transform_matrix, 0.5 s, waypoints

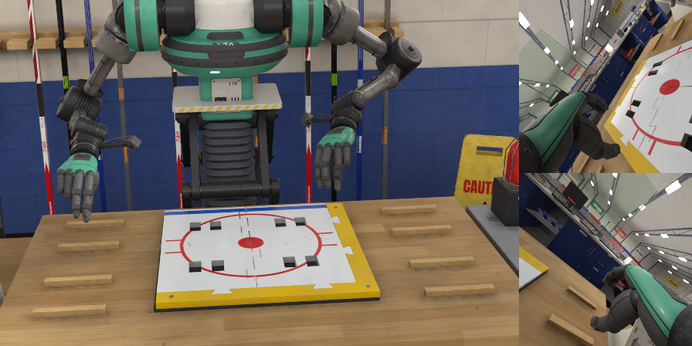R 522 -312 152, 51 -8 -86, 86 4 51, 67, tips 15 6 124, 24 88 125, 6 88 125, -10 40 66, -21 39 59. L 408 215 147, 48 -2 -88, -76 49 -42, 68, tips 15 -6 124, 24 -88 126, 6 -88 126, -10 -40 66, -21 -39 59. Base. Camera 1963 -50 785, -93 6 -36, 7 100 -2
right matrix: 0.010 0.862 0.506 0.522 0.996 0.036 -0.081 -0.312 -0.088 0.505 -0.859 0.152; gripper: 0.067; thumb: 0.015 0.006 0.124; index: 0.024 0.088 0.125; middle: 0.006 0.088 0.125; ring: -0.010 0.040 0.066; little: -0.021 0.039 0.059
left matrix: -0.440 -0.760 0.478 0.408 -0.870 0.492 -0.018 0.215 -0.221 -0.424 -0.878 0.147; gripper: 0.068; thumb: 0.015 -0.006 0.124; index: 0.024 -0.088 0.126; middle: 0.006 -0.088 0.126; ring: -0.010 -0.040 0.066; little: -0.021 -0.039 0.059
base: 0.000 0.000 0.000

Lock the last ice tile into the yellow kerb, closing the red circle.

done
